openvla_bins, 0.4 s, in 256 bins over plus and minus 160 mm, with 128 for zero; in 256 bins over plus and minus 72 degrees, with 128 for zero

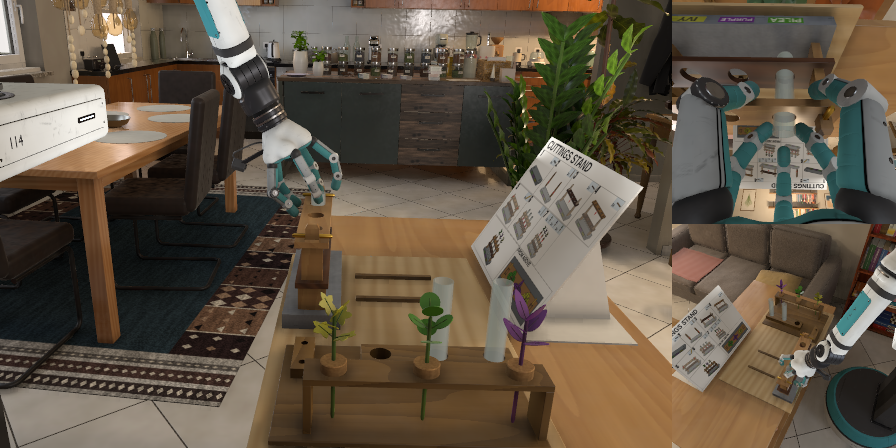R -40 -58 1089, 49 83 26, 71 -55 43, 61, tips 0 -55 147, 52 -17 147, 13 15 149, -24 33 146, -18 -8 148. Base. Camera 475, 2 -95 -32

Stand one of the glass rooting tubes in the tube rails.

128 131 129 128 128 128 75 128 128 128 128 128 128 130 131 130 128 128 128 125 127 129 128 128 128
